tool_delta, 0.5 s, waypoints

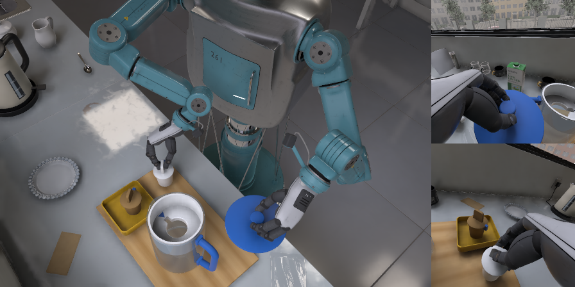R -129 946 608, -1 91 -42, -100 0 4, 3, tips 15 37 124, 21 54 126, 4 56 125. L 113 778 364, -57 81 14, 20 -3 98, 23, tips 15 -26 124, 21 -65 125, 4 -63 125. Camera 1860, 2 81 59, 100 -3 0

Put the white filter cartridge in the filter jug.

R573490422511500477497t502516494i499489495m500495497 L500500500500500500485t504481495i498513496m500504499
